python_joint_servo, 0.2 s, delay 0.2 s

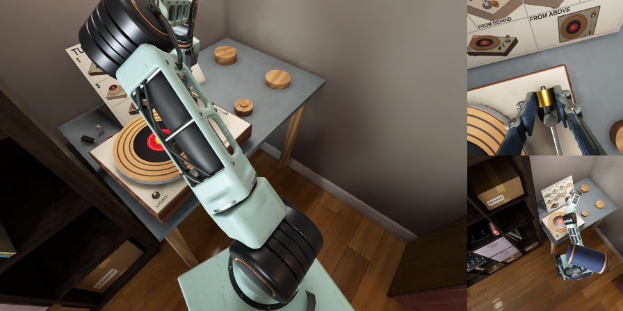R joints -19 51 -51 76 -126 -63 119, 679 -74 947, 25 9 -96, 38 -93 1, 31. Torso joints 313. Base. Head -29 53. Camera -16 99 1441, 52 -29 -80, -49 -87 0
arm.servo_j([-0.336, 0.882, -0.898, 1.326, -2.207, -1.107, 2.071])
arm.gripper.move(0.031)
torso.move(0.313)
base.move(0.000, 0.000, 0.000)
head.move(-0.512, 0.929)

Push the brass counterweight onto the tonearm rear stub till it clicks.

arm.servo_j([-0.333, 0.886, -0.897, 1.315, -2.206, -1.110, 2.076])
arm.gripper.move(0.042)
